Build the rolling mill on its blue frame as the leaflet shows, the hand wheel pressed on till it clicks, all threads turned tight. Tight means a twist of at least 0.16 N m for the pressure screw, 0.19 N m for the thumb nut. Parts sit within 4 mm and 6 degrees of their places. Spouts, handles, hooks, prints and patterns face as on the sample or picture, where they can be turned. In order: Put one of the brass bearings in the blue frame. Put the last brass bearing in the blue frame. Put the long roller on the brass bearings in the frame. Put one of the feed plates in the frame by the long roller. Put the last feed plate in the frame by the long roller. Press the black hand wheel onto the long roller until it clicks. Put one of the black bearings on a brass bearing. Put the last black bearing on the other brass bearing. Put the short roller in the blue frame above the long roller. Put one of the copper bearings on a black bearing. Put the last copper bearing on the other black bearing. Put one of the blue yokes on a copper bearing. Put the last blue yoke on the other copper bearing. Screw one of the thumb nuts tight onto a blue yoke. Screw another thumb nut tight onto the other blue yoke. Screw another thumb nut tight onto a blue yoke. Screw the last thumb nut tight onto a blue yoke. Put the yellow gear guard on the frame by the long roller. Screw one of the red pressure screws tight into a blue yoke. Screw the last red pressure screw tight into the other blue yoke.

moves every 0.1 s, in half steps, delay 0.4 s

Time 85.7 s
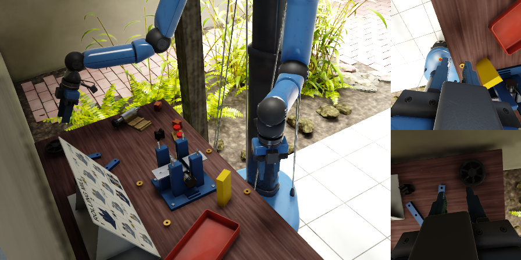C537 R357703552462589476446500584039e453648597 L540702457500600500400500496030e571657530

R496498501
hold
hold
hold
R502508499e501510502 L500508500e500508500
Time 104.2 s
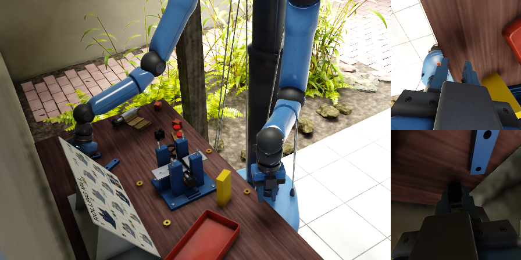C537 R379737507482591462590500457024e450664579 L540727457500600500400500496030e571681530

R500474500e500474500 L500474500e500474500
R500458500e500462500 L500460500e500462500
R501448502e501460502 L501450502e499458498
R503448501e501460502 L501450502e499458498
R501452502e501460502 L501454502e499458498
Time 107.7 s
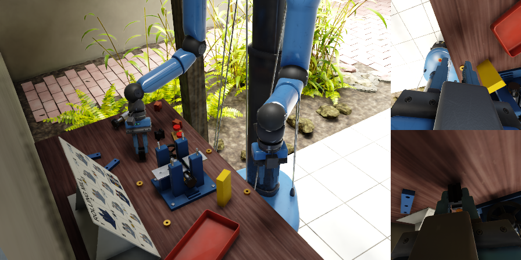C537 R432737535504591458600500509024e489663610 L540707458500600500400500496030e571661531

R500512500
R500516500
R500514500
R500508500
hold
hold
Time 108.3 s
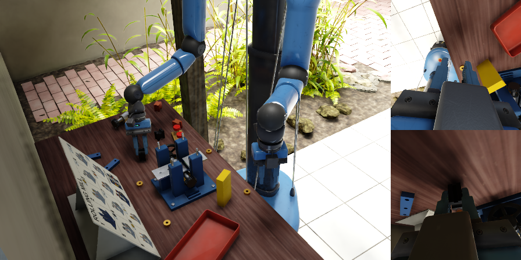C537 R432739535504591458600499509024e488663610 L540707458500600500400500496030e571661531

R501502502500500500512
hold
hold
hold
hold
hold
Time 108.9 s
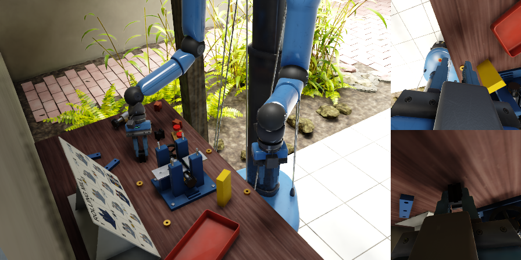C537 R432740535504590458600500509024e487663609 L540707458500600500400500496030e571661531

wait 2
R501490504
R499478510500500500504
R498466516
R498458516504500499500
R500460507516500502500
R501466497526498502500
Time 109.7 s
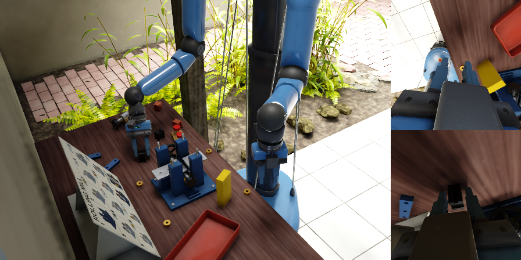C537 R432740535504590458600500509036e488663610 L540707458500600500400500496030e571661531

R501472490531500503500
R498476487534500504500
R501482487534500504500
R501486487531500503500
R501496490526500502500
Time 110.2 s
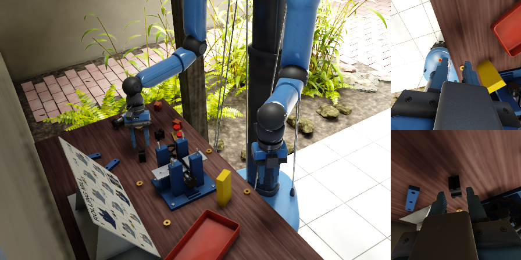C537 R432730538504595468600499510040e489663610 L540707458500600500400500496030e571661531

R501504494517500501500
hold
hold
R500500500500500500500
hold
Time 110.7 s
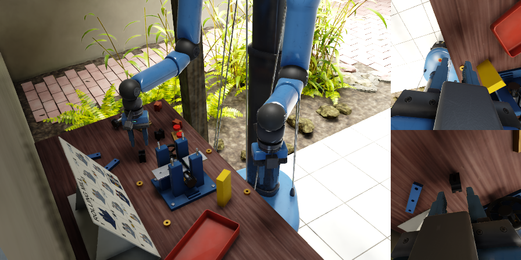C537 R432726534500600496600500509040e481661599 L540707457500600500400500496030e571661531

hold
R500508500
R500518500
R500528500
R500536500501498502500
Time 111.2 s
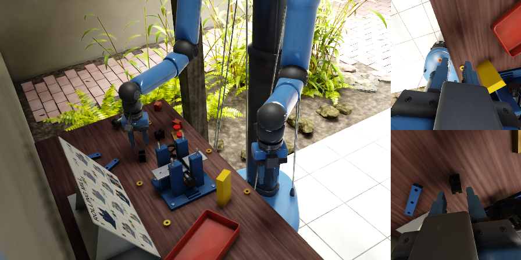C537 R432726534501600500600500509040e480661597 L540707458500600500400500496030e571661531

R500536500
R500532500
R500524500
R500518500
R500510500
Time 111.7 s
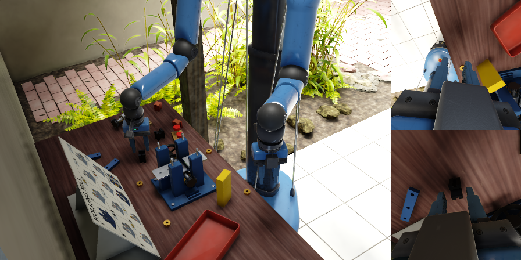C537 R432733534500600501600500510040e480660597 L540707458500600500400500496030e571661531

hold
hold
R500500500498500501460
hold
hold
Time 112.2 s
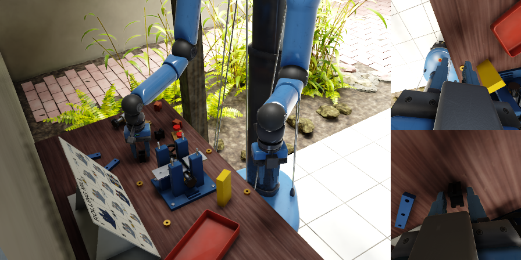C537 R432739534500600500600500510040e479660595 L540707458500600500400500496030e571661531

R500498500
hold
hold
hold
hold
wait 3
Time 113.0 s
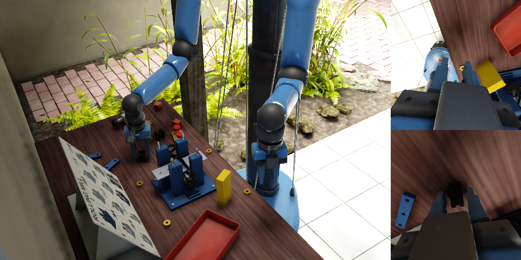C537 R432739534499600500600501510040e479660596 L540707458500600500400500496030e571661531

hold
R500486500
R504470499500498500500
R515448497500490500500
R526428495502482499500
R536414493502474499500
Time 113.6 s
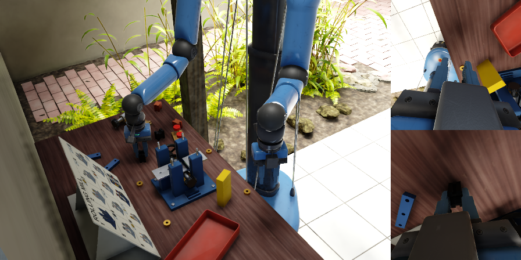C537 R432738534499600500600501510024e479660596 L540707458500600500400500496030e571661531

R543408488500466500500
R546410486500464500500
R545418484502464499500
R541434482502464499500
R536448478500464500500
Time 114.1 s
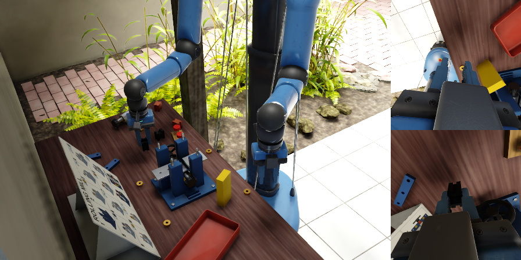C537 R438721532499600500597501526024e483661599 L540707458500600500400500496030e571661531

R533460473499464498500
R532468472501464497500
R529474471502464499500
R528480469500464500500
R527488468500464500500
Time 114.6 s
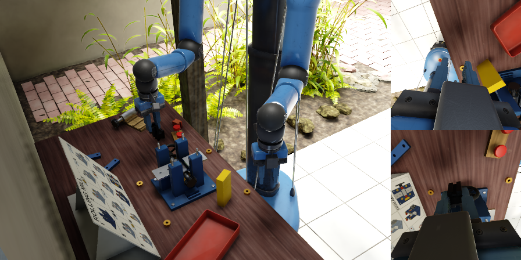C537 R449702527499600500582501557024e485661598 L540707458500600500400500496030e571661531

R527490468500464500500
R525494466500464500500
R524496464500464500500
R523498466499464498500
R524498464499462498500
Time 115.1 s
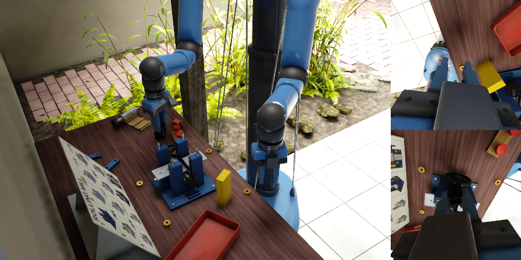C537 R457697519500600501558500582024e484660591 L540707458500600500400500496030e571661531

R524500464500464500500
R524500464498464501500
R523500466500464500500
R523498466500464500500
R523500466500464500500
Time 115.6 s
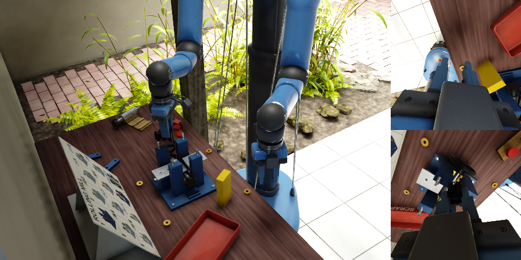C537 R464697509500600500526500597024e484658584 L540707458500600500400500496030e571661531

R524500464499464498500
R524500464499464498500
R524500464498462501500
R523502466500464500500
R523504466500466500500
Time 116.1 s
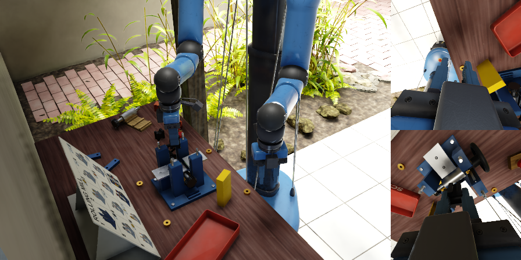C537 R470697499500600501491499600024e485655576 L540707458500600500400500496030e571661531

R519506471500470500500
R514508481500478500500
R508504490500488500500
hold
hold
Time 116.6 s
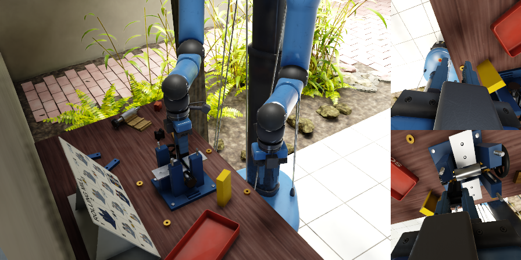C537 R476699489500600500458500591024e487651568 L540707457500600500400500496030e571661531

hold
hold
R500508500499500498500
R498516501
R498522501497502499500
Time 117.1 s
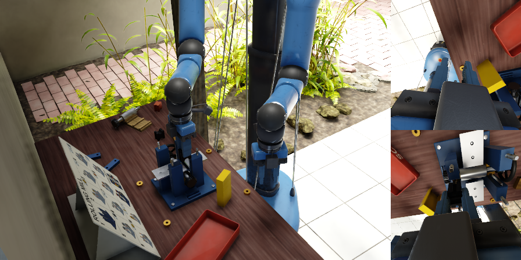C537 R478700487500600500451499587024e487649566 L540707458500600500400500496030e571661531

R500528500
R501542502500500500500
R501554502
R500558500
R500556500
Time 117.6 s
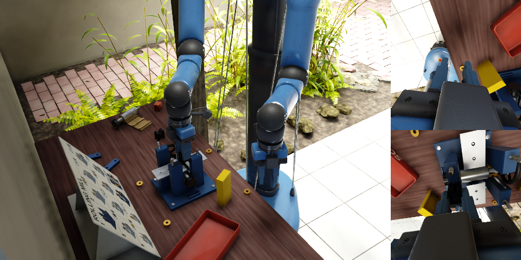C537 R477704487500600499452501588024e487650567 L540707457500600500400500496030e571661531

R500542500
R500524500
R500510500
hold
hold
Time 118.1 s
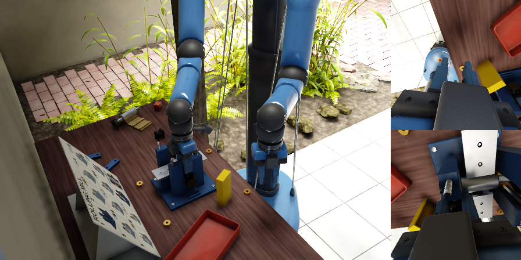C537 R477719487500600500452500588024e487650566 L540707457500600500400500496030e571661531

hold
R501502502500500500510
R501502502500500500507
hold
hold
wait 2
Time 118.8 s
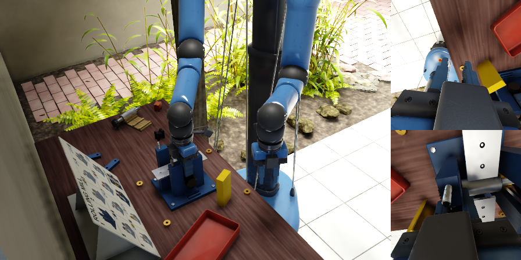C537 R477721487501600499452501588024e487649566 L540707458500600500400500496030e571661531

hold
hold
R500488500
R500472500
R500452500
R498438501500500500509
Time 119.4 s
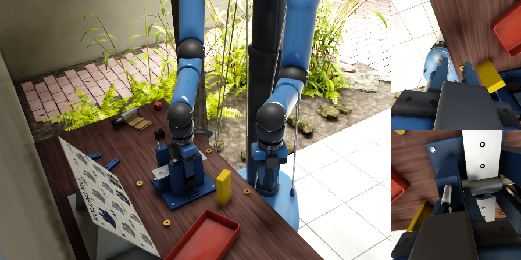C537 R478721487501600500452501588031e487649566 L540707458500600500400500496030e571661531

R499440503
R498450504
R489462517
R477474534500498500500
R462482554500496500500
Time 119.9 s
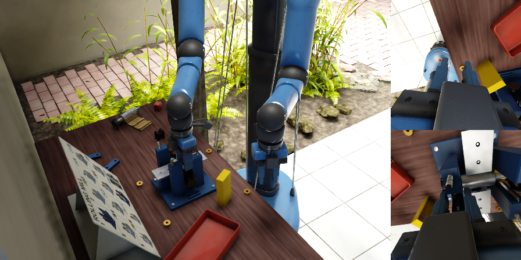C537 R477712487500600499452501588031e487650567 L540707457500600500400500496030e571661531

R451486571
R446490582500496500500
R444492586501494502500
R447498586503494501500
R450504587
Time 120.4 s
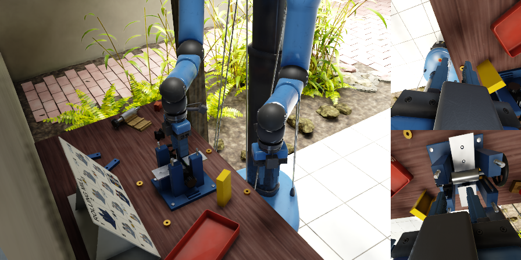C537 R473702494500600499450501587040e486653573 L540707457500600500400500496030e571661531

R455514588500496500500
R462522590501494502500
R470532592501496502500
R476538590501496502500
R481544590500496500500
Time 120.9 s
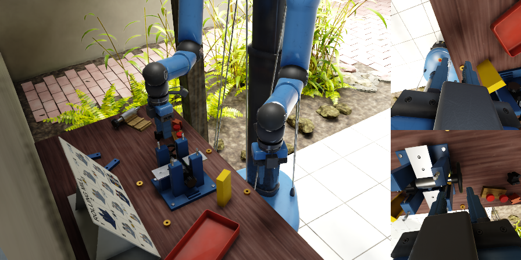C537 R458700518501600499447501585040e484660591 L540707458500600500400500496030e571661531

R487550588500496500500
R488552587501496502500
R489550584501496502500
R490548574501496502500
R492546563
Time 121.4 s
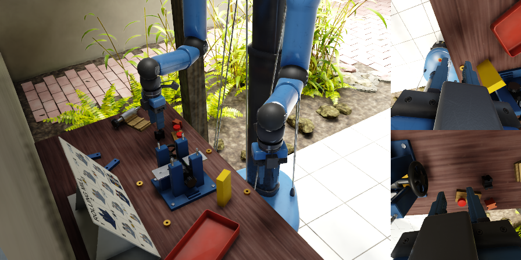C537 R450710543501600499443501582040e491663611 L540707458500600500400500496030e571661531

R495536542
R497524521500498500500
R498512508
hold
hold
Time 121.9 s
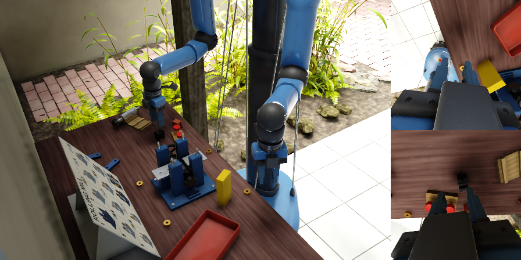C537 R448723564500600499440501580040e502662623 L540707458500600500400500496030e571661531

hold
R499512498
R499526498
R497538499503500501500
R497544499
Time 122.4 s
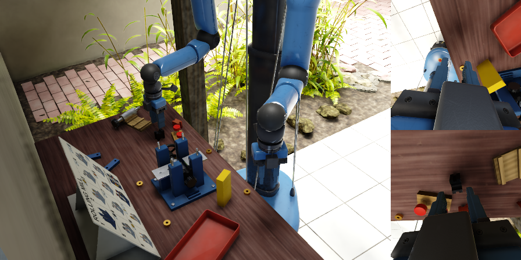C537 R447727567500600499440501580040e503662624 L540707458500600500400500496030e571661531

R500538500
R501528502
R501514502
R500504500
hold
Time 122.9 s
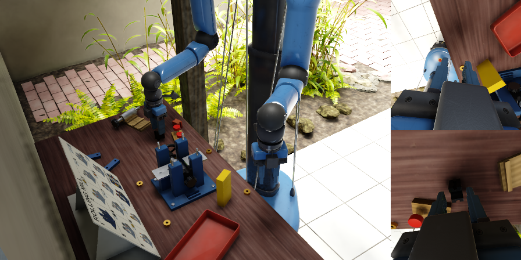C537 R447736567500600501439499580040e502662623 L540707458500600500400500496030e571661531

R500500500500500500460
hold
hold
hold
hold
hold
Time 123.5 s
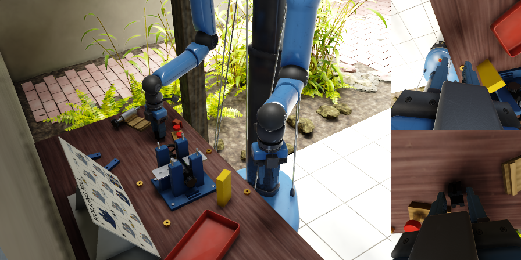C537 R447739567500600501440500580040e501662622 L540707458500600500400500496030e571661531

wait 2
R500488500
R499478498
R496470486
R492464470
R486460447500502500500
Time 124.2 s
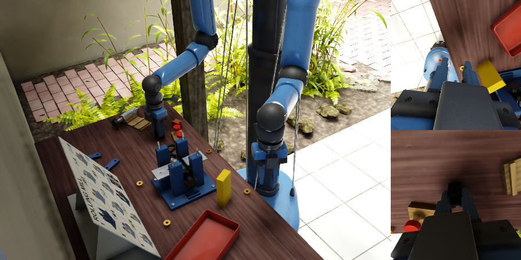C537 R447739567500600500440500580024e501662622 L540707458500600500400500496030e571661531

R482458430500504500500
R478456421500506500500
R476458417500506500500
R478458416500506500500
R479458418499506498500
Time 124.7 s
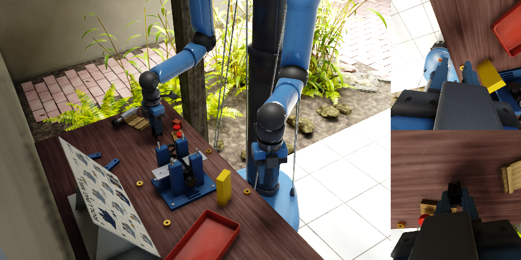C537 R445731561500600501440499580024e498663619 L540707458500600500400500496030e571661531

R480462427
R482468437498504501500
R487478456
R494486473
R498492489
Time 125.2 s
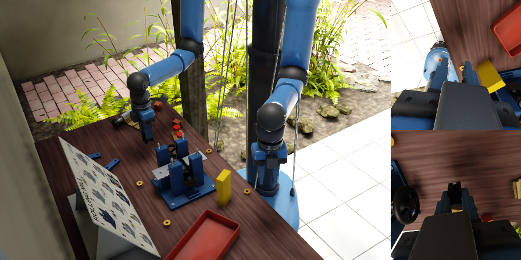C537 R439719538500600501445499583024e485662603 L540707457500600500400500496030e571661531

R499496498
hold
hold
B498502500
B492507500
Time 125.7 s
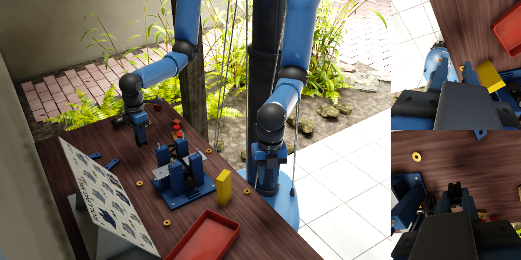C537 R436714527500600500446500584024e480660594 L540707457500600500400500496030e571661531

B483514500
B474521500
B468526499
B465529499
B464529500
